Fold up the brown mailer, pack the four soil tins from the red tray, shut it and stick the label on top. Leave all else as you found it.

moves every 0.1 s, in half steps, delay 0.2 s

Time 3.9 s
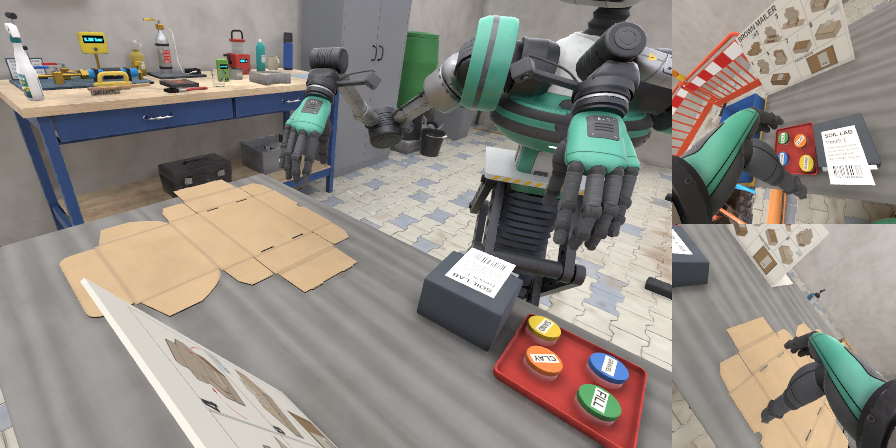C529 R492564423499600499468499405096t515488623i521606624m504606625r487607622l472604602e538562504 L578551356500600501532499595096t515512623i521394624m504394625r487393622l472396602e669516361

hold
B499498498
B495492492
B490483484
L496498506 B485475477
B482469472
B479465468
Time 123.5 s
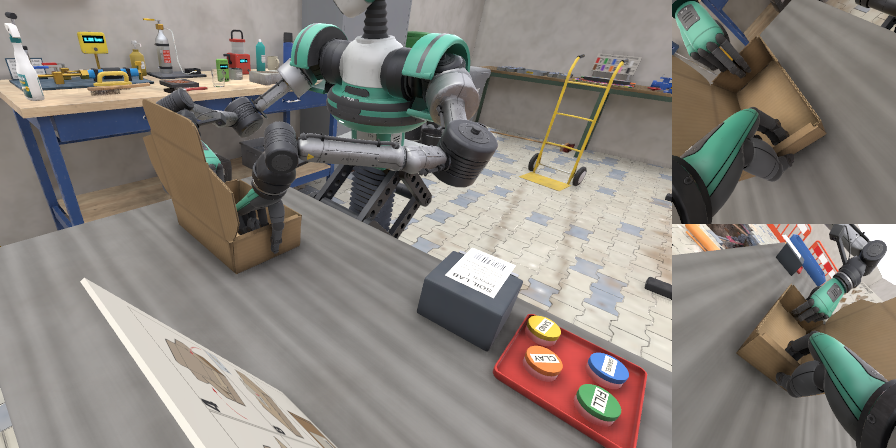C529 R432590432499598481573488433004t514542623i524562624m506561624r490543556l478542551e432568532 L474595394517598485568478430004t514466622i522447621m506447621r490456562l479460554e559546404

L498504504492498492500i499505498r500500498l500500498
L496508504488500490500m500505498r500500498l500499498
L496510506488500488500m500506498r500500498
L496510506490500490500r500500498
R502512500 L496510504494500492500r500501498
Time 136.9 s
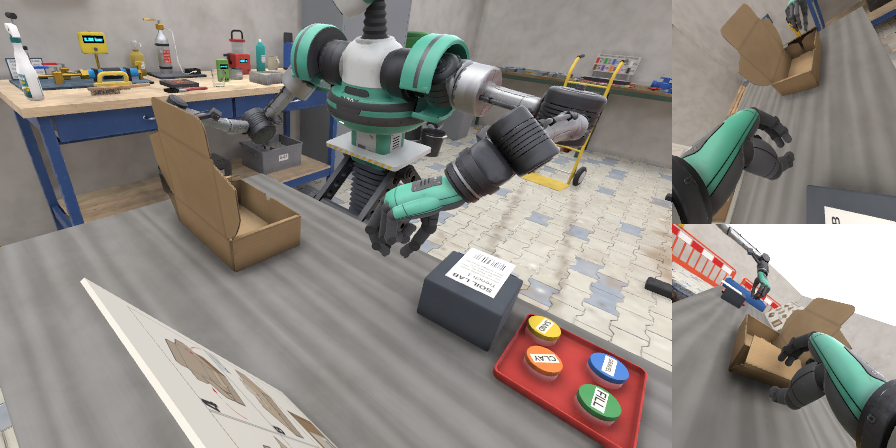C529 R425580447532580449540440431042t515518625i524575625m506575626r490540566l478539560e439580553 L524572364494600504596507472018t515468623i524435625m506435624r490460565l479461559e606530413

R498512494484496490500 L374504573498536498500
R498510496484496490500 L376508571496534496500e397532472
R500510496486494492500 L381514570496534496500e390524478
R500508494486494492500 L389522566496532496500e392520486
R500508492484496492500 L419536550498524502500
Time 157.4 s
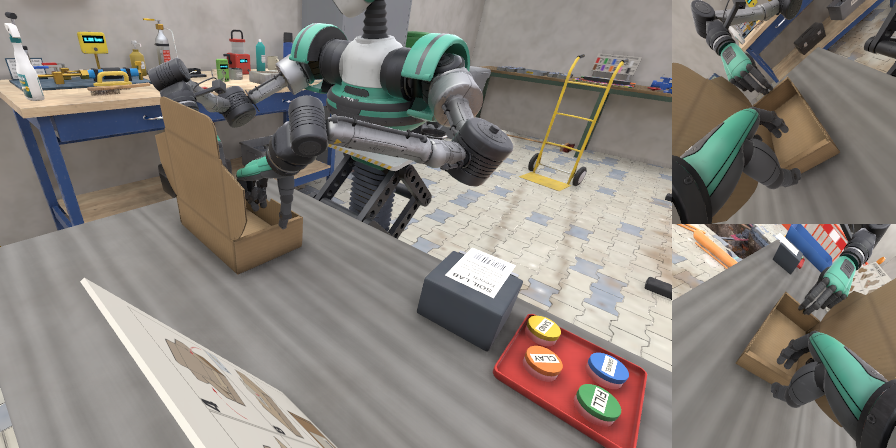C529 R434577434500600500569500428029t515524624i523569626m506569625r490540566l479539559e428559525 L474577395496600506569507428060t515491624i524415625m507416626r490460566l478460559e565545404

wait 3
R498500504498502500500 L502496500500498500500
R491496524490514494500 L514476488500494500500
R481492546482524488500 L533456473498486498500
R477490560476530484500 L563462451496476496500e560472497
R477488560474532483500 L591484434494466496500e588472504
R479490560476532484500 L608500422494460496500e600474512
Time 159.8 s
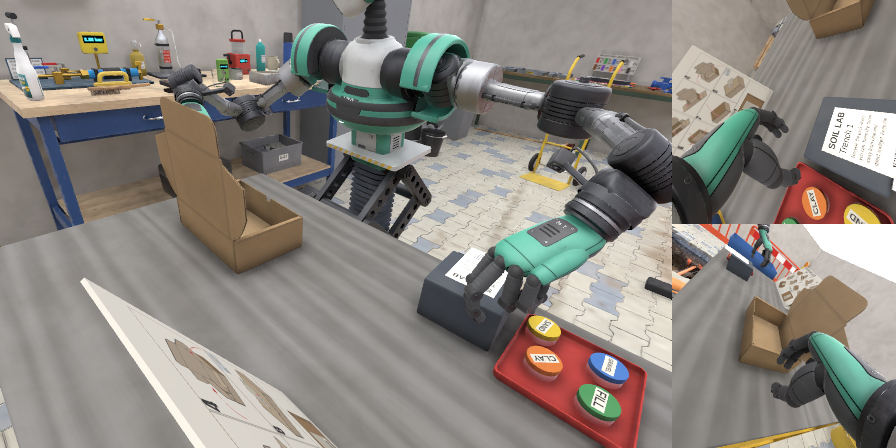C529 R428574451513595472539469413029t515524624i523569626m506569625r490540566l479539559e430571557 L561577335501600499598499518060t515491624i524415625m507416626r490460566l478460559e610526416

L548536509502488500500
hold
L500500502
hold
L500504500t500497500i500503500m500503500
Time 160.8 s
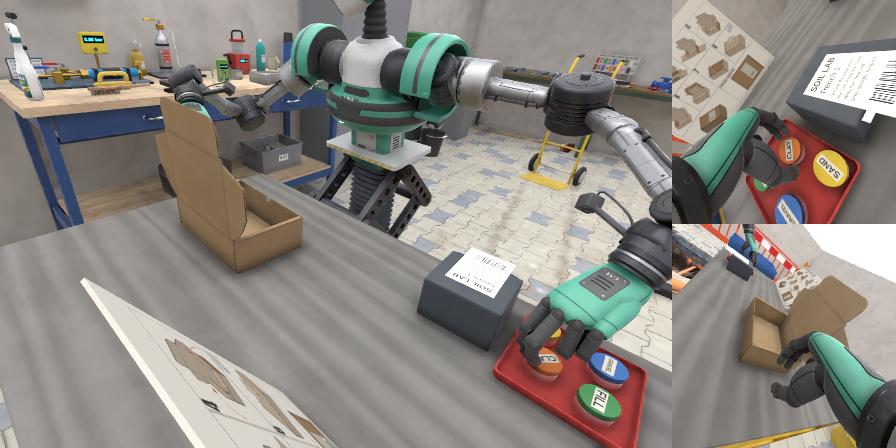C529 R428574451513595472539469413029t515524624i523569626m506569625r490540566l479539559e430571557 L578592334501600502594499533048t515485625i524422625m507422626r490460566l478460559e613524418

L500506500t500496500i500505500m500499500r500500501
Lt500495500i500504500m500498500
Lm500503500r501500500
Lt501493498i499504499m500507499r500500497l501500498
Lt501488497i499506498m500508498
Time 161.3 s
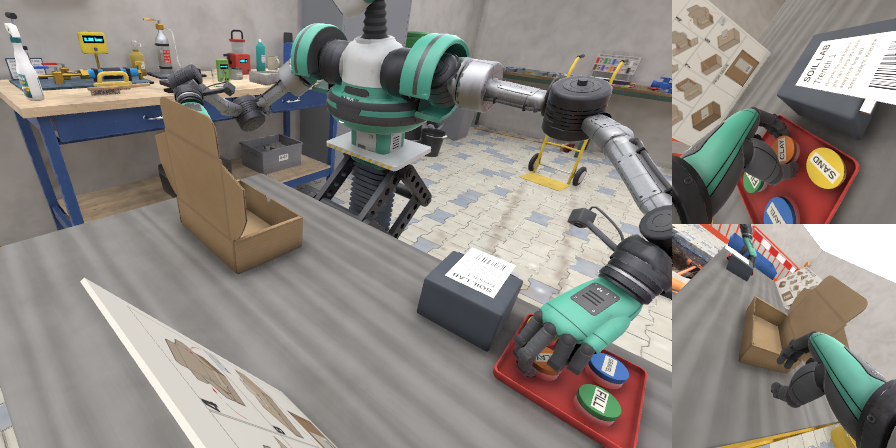C529 R428574451513595472539469413029t515524624i523569626m506569625r490540566l479539559e430571557 L578597334501600501594499533041t515480625i524426625m507422625r490460566l478460559e612526418

Li499506499r500500497l501500497
Lt501488498i500506499m500506499r500500497
Lr500500497l500500498
Lr500500497l500500498
Li499506499r500500497l500500498
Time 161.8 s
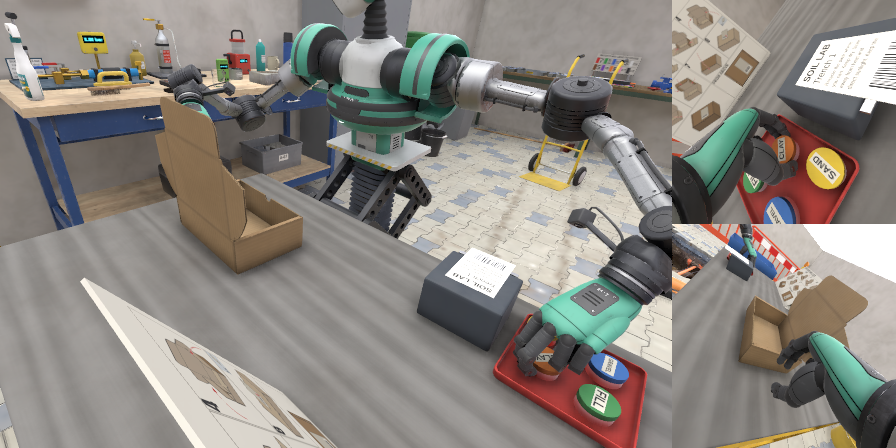C529 R428574451513595472539469413029t515524624i523569626m506569625r490540566l479539559e430571557 L578597334501600501594499533037t515479624i524428625m507425625r490460562l479460556e612526418

hold
Lr500499497l500499498
hold
L500480500
L500450500t500488498r499499499l500499498
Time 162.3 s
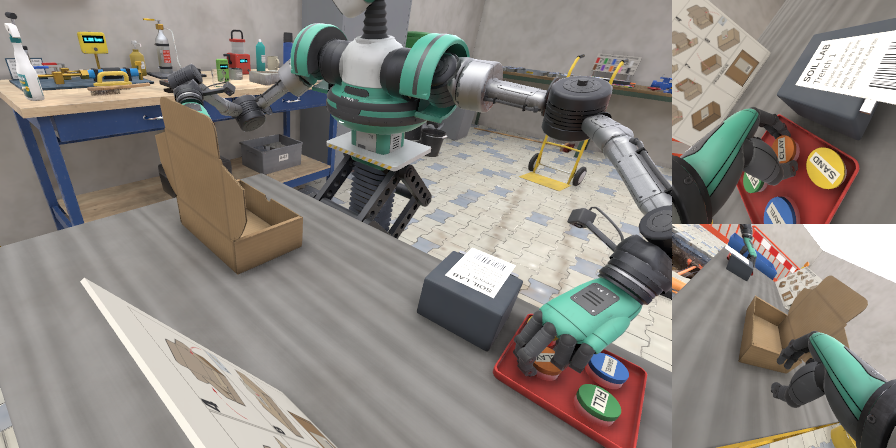C529 R428574451513595472539469413029t515524624i523569626m506569625r490540566l479539559e430571557 L578597334501600501594499533037t515479624i524428625m507425625r490460558l479460553e612526418

L488420502500504500500
L468404505498512500500
L442408515496518502500m499507498r500498499
L419424532494524502500
L403446550494528500500
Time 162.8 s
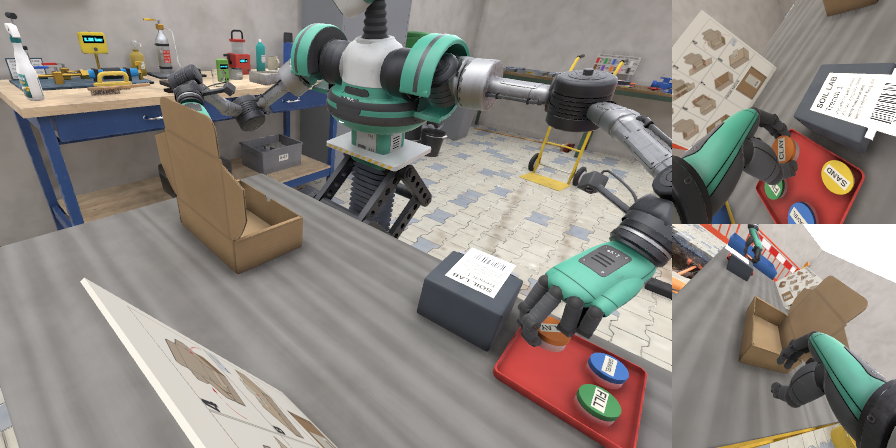C529 R428574451513595472539469413029t515524624i523569626m506569625r490540566l479539559e430571557 L574580335501600500596499528037t515479624i524428625m507425625r490458556l478458551e613522419

L397466562496528500500
L397484568498526500500
L396496572498524502500
L396504574500524500500
L396506576500524500500
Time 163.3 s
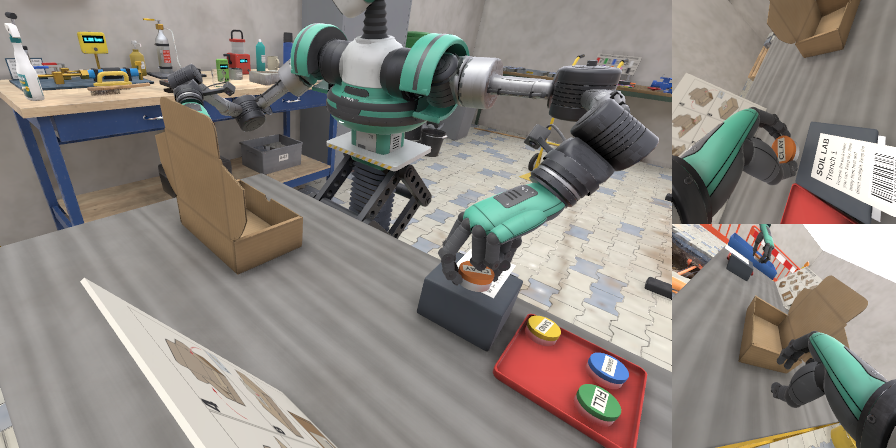C529 R428574451513595472539470413029t515524624i523569626m506569625r490540566l479539559e430571557 L549570349501600496600500505037t515479624i524428625m506425625r490457556l478458551e615519420

L396508576500522500500
L398508574500522500500
L398508574502522500500
L396506572502522500500e453542467
L394506572502522500500
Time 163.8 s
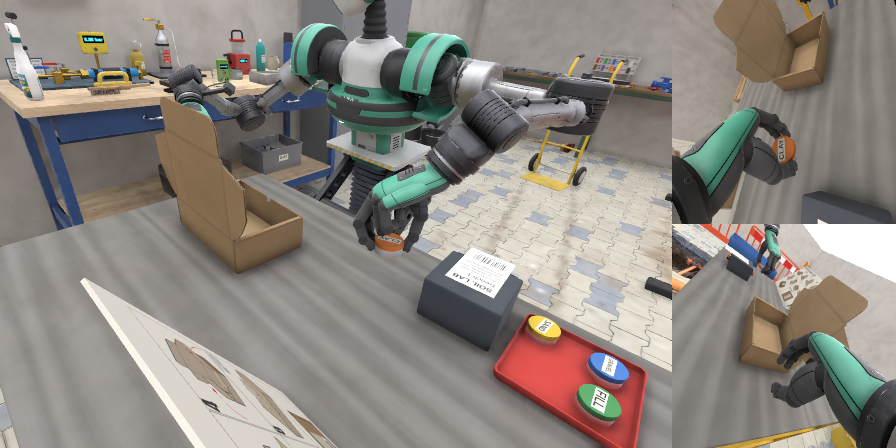C529 R428574451513595472539470413029t515524624i523569626m506569625r490540566l479539559e430571557 L522572368500600495599499484037t515479624i524428625m506425625r490457556l478458551e611524417

L395504570500522502500
L394508572502522500500
L395504570502522500500
L393502568502522500500
L393502566502522500500e400530478
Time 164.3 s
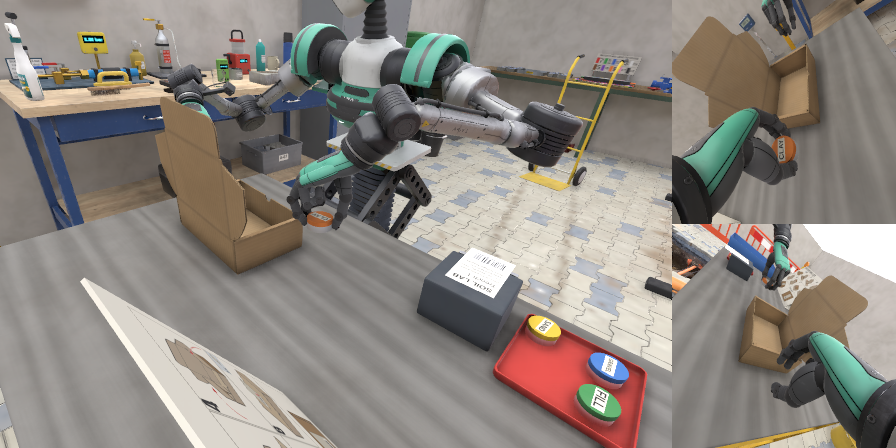C529 R428574451513595472539470413029t515524624i523569626m506569625r490540566l479539559e430571557 L495574387500600497594499465037t515479624i524428625m506425625r490457556l478458551e595536408

L393502566504522500500e394522484
L393500564504522500500
L391500564502522500500
L391502562502522500500
L401502556502520500500
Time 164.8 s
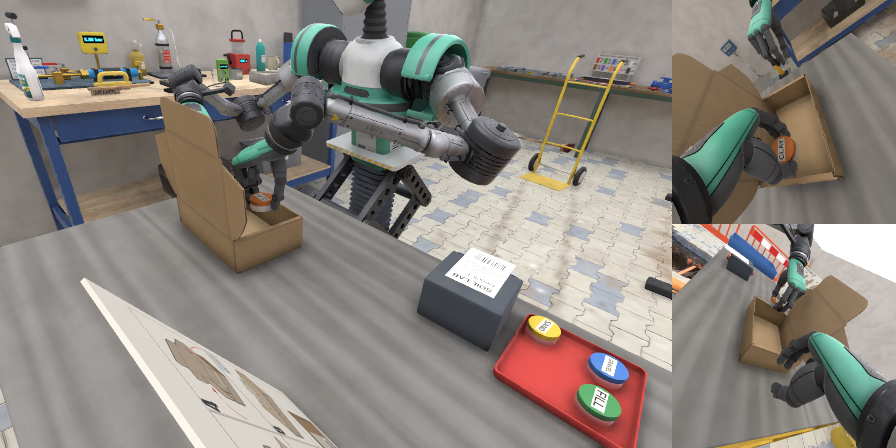C529 R428574451513595472539470413029t515524624i523569626m506569625r490540566l479539559e430571557 L467574404501600500585499447037t515479624i524428625m506425625r490457556l478458551e568544403

L413502548504518500500
L439500533502512500500
L472500515
hold
L504500498500500502500
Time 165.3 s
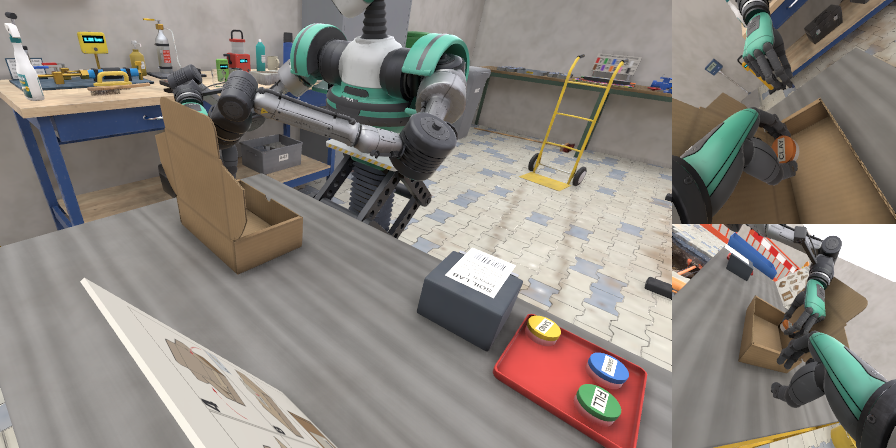C529 R427574451513595472539469413029t515524624i523569626m506569625r490540566l479539559e430571557 L445575416502600502576500435037t515479624i524428625m506425625r490457556l478458551e542545407

hold
hold
L500532500
L502566498e510522504
L504586498e512528506
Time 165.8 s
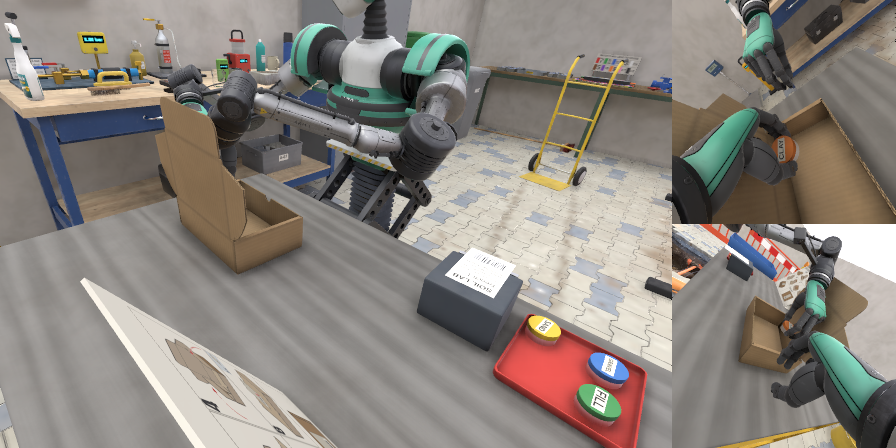C529 R427574451513595472539469413029t515524624i523569626m506569625r490540566l479539559e430571557 L445575416501600502576500434037t515479624i524428625m506425625r490457556l478458551e541546408

L504580498
L502566500
L500546502
L500522502
hold
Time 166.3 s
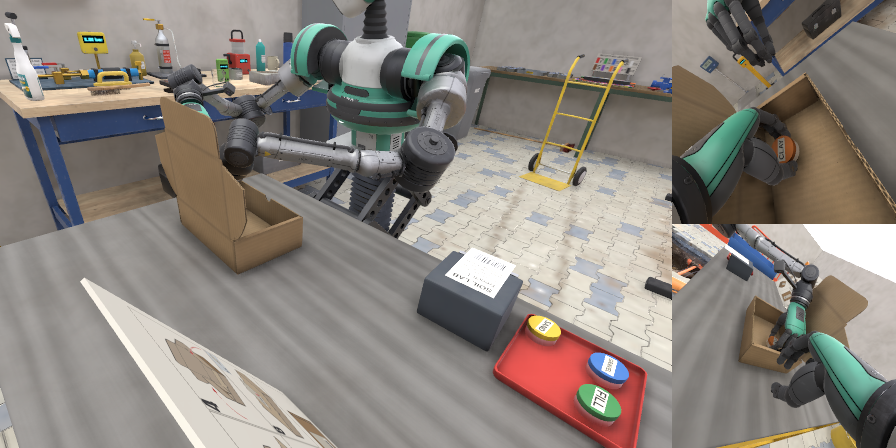C529 R428574451513595472539469413029t515524624i523569626m506569625r490540566l479539559e430571557 L446595415501600502576500434037t515479624i524428625m506425625r490457556l478458551e543552409

hold
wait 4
L502496500
hold
L500498500
hold
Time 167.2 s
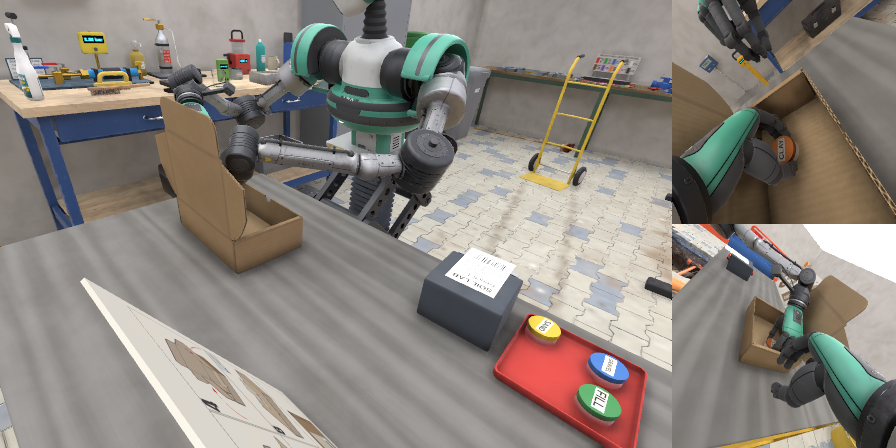C529 R428574451513595472539469413029t515524624i523569626m506569625r490540566l479539559e430571557 L446596416501600502576500435037t515479624i524428625m506425625r490457556l478458551e544553410

Lt500494499i500503500m500503499
Lt500501500i500501500m500501500
Li500499500m500499500
Lt500501500i500498500m500498500
Lt500501500i500497500m500497500
Lt500502500i500497500m500497500
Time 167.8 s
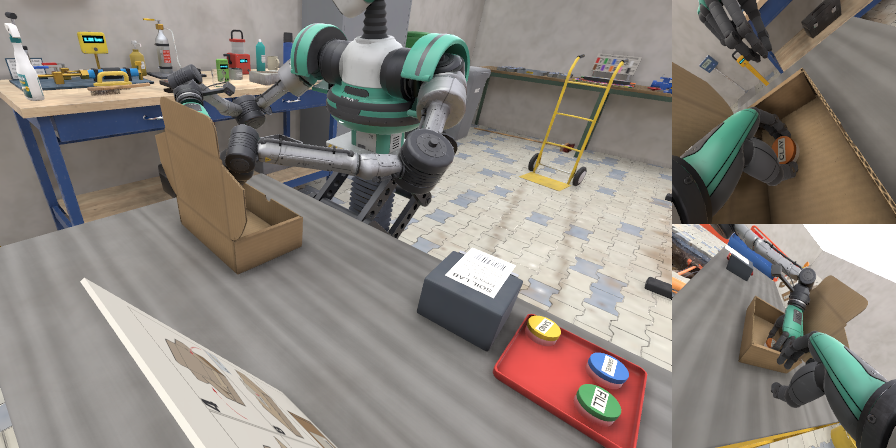C529 R428574451513595472539469413029t515524624i523569626m506569625r490540566l479539559e430571557 L446596416501600502576500435040t515481624i524428625m506425625r490457556l478458551e544553410

Lt500509500i500492500m500492500r500502504l500501503
Lt500509500i500491500r500501504
Lm500496500r500502507l501502506
Ll501501503
Lr500500503
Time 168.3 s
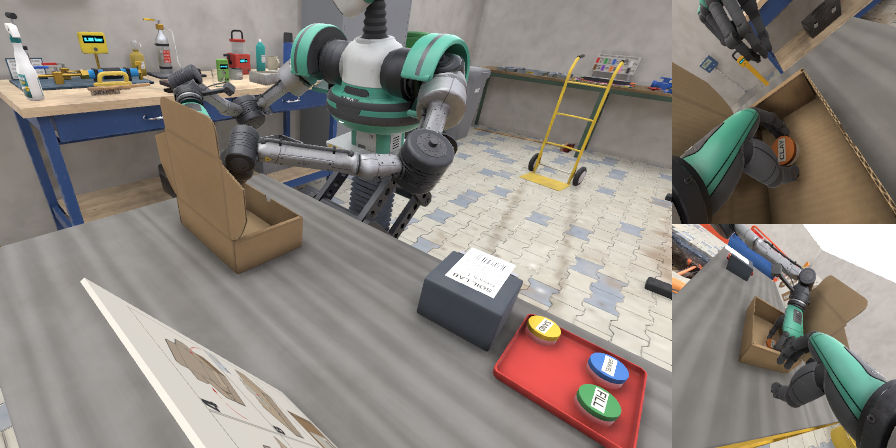C529 R428574451513595472539469413029t515524624i523569626m506569625r490540566l479539559e430571557 L446596416501600502576500435055t514488624i524419625m506416625r490458559l478459553e544553410

Lr500500502l500500502
L500476500r500500502
L500436498
L508408494500498500500r500500501l500500502
L522408488500492500500
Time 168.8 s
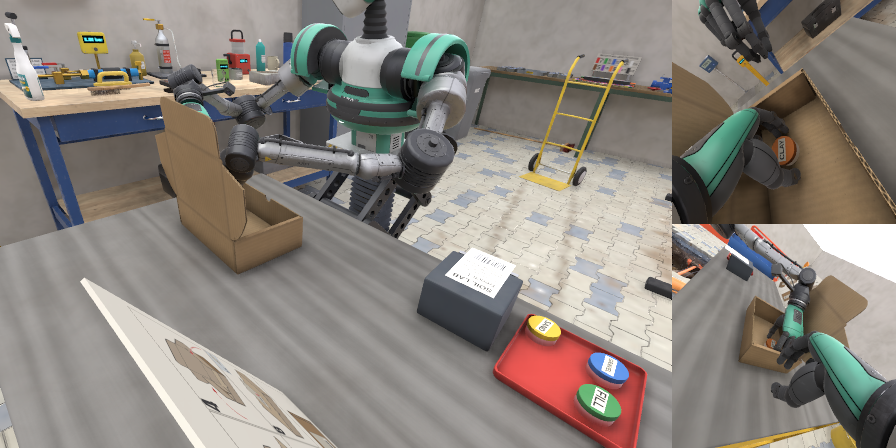C529 R428574451513595472539469413029t515524624i523569626m506569625r490540566l479539559e430571557 L446595416501600502576500434060t514491624i524416625m506416625r490459565l478461558e544553410

L554430477500482500500e559472475
L593458458498470500500
L619478442498460498500l501500500
L627486437500456498500
L627488435500454500500
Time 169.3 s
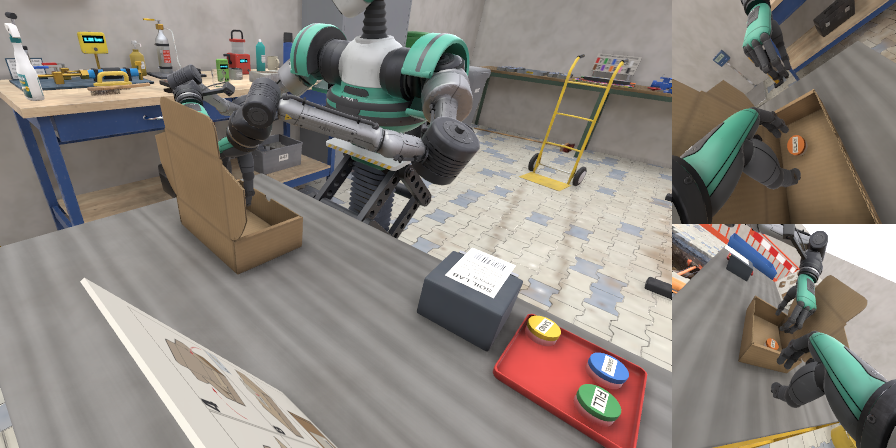C529 R427574451513595472539469413029t515524624i523569626m506569625r490540566l479539559e430571557 L456576410501600501583500444060t514491624i524416625m506416625r490459566l478461559e555546404

L625490433498454500500
L625492431498456498500
L626492429500456498500
L624492427500454500500
L624492425500454500500
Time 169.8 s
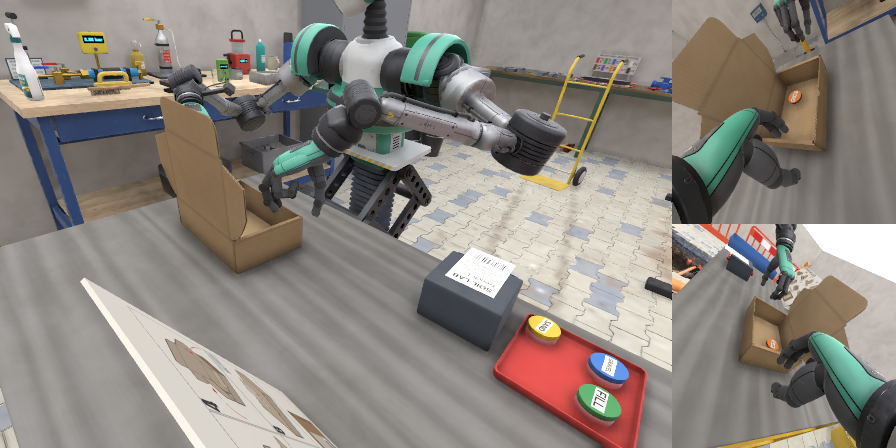C529 R428574451513595472539469413029t515524624i523569626m506569625r490540566l479539559e430571557 L489573393501600499598499482060t514491624i524416625m506416625r490459566l479461559e592539407

L624492425500454498500
L624492427500452498500e565424559
L624494427498452500500e553438559
L624494425498452500500e543446557
L624498427500452500500e531454549
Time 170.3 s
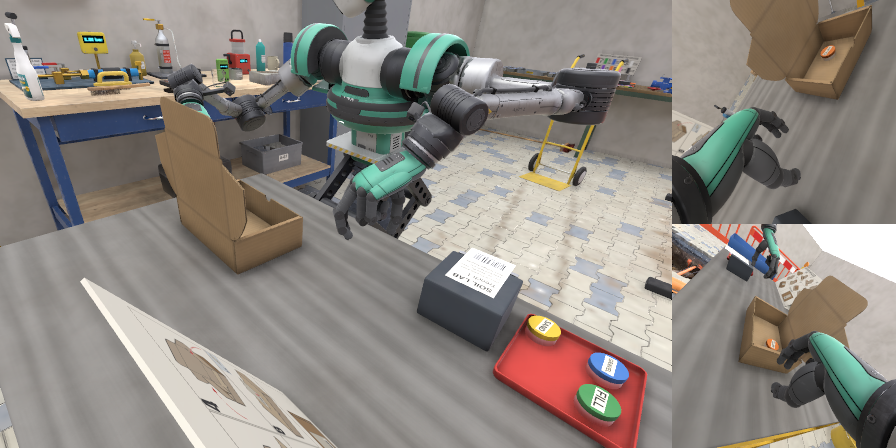C529 R428574451513595472539469413029t515524624i523569626m506569625r490540566l479539559e430571557 L521572374501600500597499523060t514491624i524416625m506416625r490459566l479461559e616518421

L624502427500450500500
L626504429500450500500
L625508431500450498500
L625514433500448498500
L625524435500448500500
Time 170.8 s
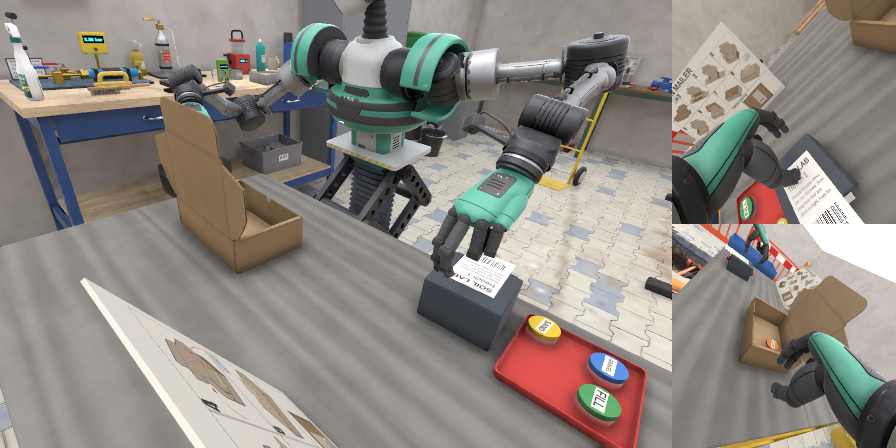C529 R428574451513595472539469413029t515524624i523569626m506569625r490540566l479539559e430571557 L553571355500600500578500563060t514491624i524416625m506416625r490459566l479461559e624507433

L623534437500448500500
L621544441500446498500
L611552448500450498500
L597556458502458498500
L567544471500470498500
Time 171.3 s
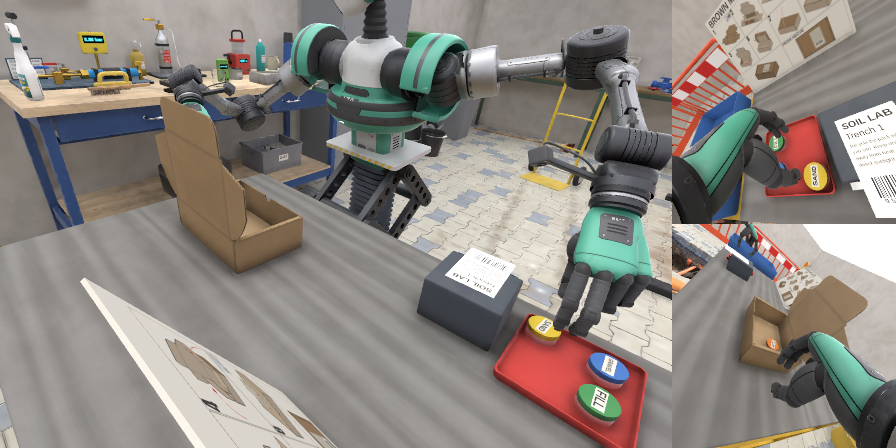C529 R428574451513595472539469413029t515524624i523569626m506569625r490540566l479539559e430571557 L585578338500600501541499591060t514491624i524416625m506416625r490459566l479461559e624505435

L530522487
hold
L498500500500500500500
hold
hold
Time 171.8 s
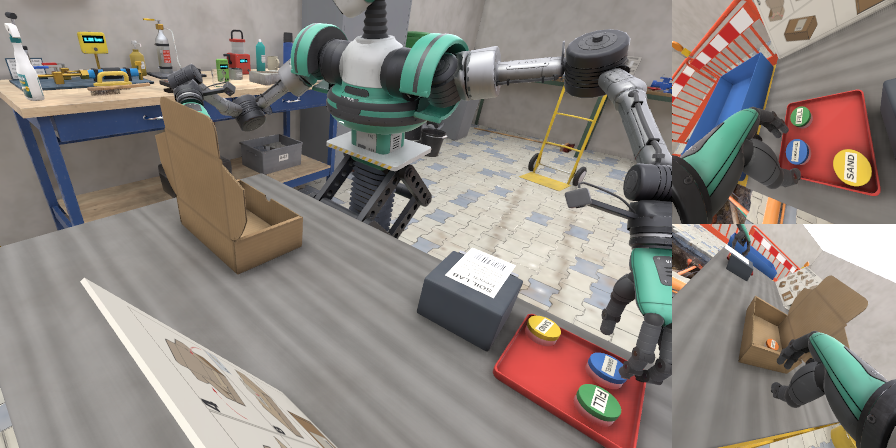C529 R428574451513595472539469413029t515524624i523569626m506569625r490540566l479539559e430571557 L600587332501600502519498598060t514491624i524416625m506416625r490459566l479461559e622507431

L498524502t501494500i500506500m500506500
L496544504t501489500i500511500m500511500
L496548502t500497500i500504500m500505500
L498536500t500495500i499502500m500502500l500500499
L500520500t500492499i499503499m500503499r500500498l500500498
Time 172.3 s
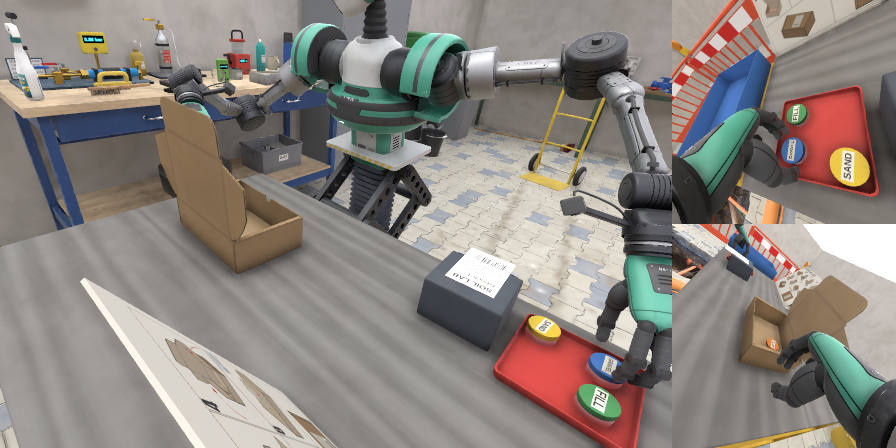C529 R428574451513595472539469413029t515524624i523569626m506569625r490540566l479539559e430571557 L599591332501600502519498598049t515485624i524422625m506421625r490459566l479461559e622509430

Lt500491499i500505500r500500497l500500497
Lt500491499i500505500m500505499r500500497
Lt501491499i500506500m500506499r500500497l501500498
Lt501489498i499506499m500507499r500500497l501499498
Lt501487498i499507499m500507499l501499498
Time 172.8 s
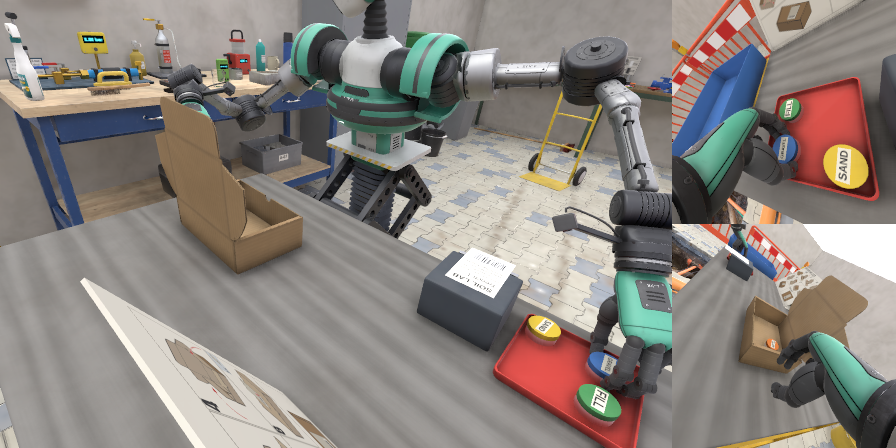C529 R428574451513595472539469413029t515524624i523569626m506569625r490540566l479539559e430571557 L599596332501600502519498598040t515480624i524425625m506425625r490460563l479461557e621511429

Lr500500497l500500498
Ll500500498
hold
Lr500499498l500499498
hold
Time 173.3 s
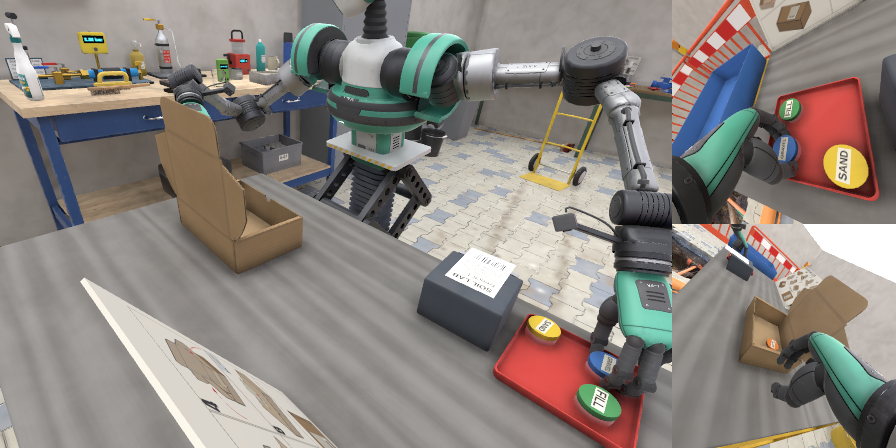C529 R428574451513595472539469413029t515524624i523569626m506569625r490540566l479539559e430571557 L599596332501600502519498598038t515479624i523426625m506426625r490460559l479460553e621511429

hold
L500492502m500507498r499499499l500499499
L500462502
L492430504500502500500
L462416517500516500500r500499499
L429422537500532502500
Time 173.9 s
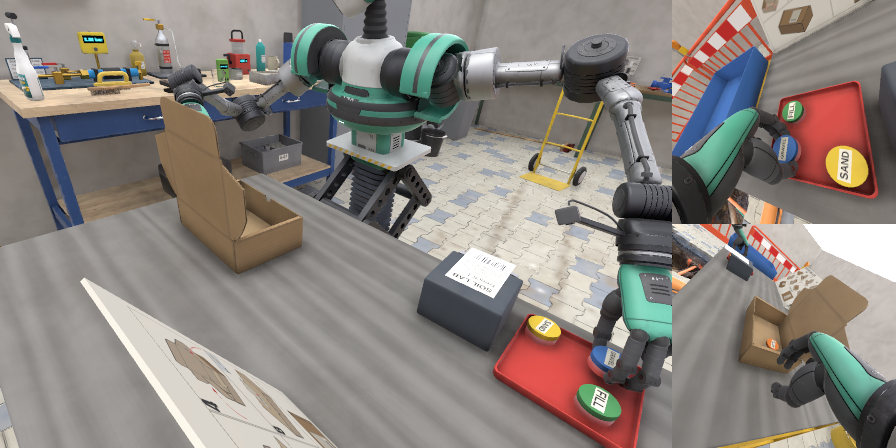C529 R428574451513595472539470413029t515524624i523569626m506569625r490540566l479539559e430571557 L599592332501600502519498598038t515479624i523427625m506426625r490458556l478458551e621509430

L405436550500542504500
L395450558500546504500
L389462564500548502500
L387470568500550502500
L387478570500550504500
